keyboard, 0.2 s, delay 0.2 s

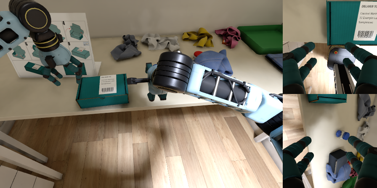R 44 354 349, -8 76 64, -8 -64 76, 69, tips 18 -43 131, 19 42 131, -19 42 131, -19 -43 131. L -267 355 374, 0 100 5, 99 -1 13, 56, tips 19 36 131, 19 -36 131, -19 -36 131, -19 36 132. Base. Head 2 50. Camera 1304, 0 77 64, 100 0 0

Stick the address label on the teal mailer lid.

L> a1
